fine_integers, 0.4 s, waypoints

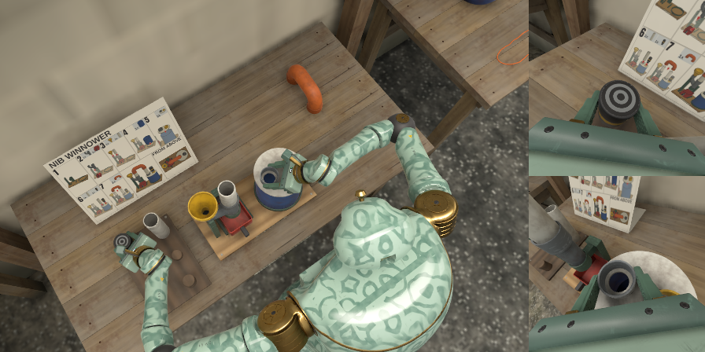R 475 3 203, 54 50 -68, 67 -74 -1, 59. L 592 499 85, 74 31 -60, 39 -92 0, 55. Base. Camera 111 283 1495, 27 -19 -94, -57 -82 0
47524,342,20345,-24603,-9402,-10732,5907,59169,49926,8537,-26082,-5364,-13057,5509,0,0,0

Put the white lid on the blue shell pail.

47647,241,19582,-24644,-9550,-10939,4196,59201,49941,8475,-26081,-5370,-13054,3974,6,-5,1
